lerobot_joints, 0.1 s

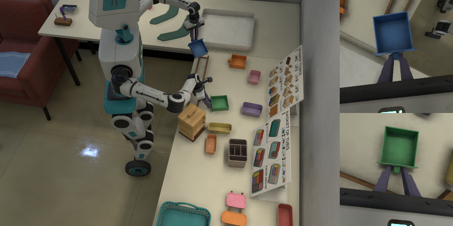R joints 87 30 -112 100 -121 62 -98, 527 -124 826, 38 0 -93, 0 -100 0, 34. L joints 86 60 -85 98 88 -92 -29, 470 330 948, 0 0 -100, -92 -39 0, 17. Torso joints 382. Base. Camera 358 -1352 2470, -4 58 -81, 100 -3 -7
{"right_j1.pos": 87.0, "right_j2.pos": 30.1, "right_j3.pos": -112.2, "right_j4.pos": 100.4, "right_j5.pos": -121.2, "right_j6.pos": 62.3, "right_j7.pos": -97.6, "right_grip.pos": 27, "left_j1.pos": 86.0, "left_j2.pos": 60.0, "left_j3.pos": -84.6, "left_j4.pos": 98.4, "left_j5.pos": 88.3, "left_j6.pos": -92.1, "left_j7.pos": -28.8, "left_grip.pos": 13, "t1.pos": 382.0, "forward.pos": 0.0, "left.pos": 0.0, "turn_left.pos": 0.0}

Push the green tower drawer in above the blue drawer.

{"right_j1.pos": 86.4, "right_j2.pos": 30.1, "right_j3.pos": -112.5, "right_j4.pos": 100.2, "right_j5.pos": -122.0, "right_j6.pos": 61.9, "right_j7.pos": -97.2, "right_grip.pos": 27, "left_j1.pos": 86.0, "left_j2.pos": 60.1, "left_j3.pos": -84.6, "left_j4.pos": 98.4, "left_j5.pos": 88.3, "left_j6.pos": -92.1, "left_j7.pos": -28.8, "left_grip.pos": 0, "t1.pos": 382.1, "forward.pos": 0.0, "left.pos": -0.1, "turn_left.pos": 0.0}
